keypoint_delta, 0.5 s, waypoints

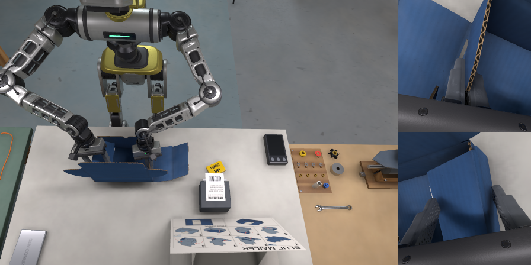R -305 1107 430, 25 90 -35, -97 25 -4, 68. L -105 1152 442, 11 92 -38, -97 2 -22, 3. Base. Camera 1176, 8 88 47, 100 -9 0

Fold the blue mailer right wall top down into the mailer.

R488499497515488504529503505 L502509496493499500502500502 B500500500
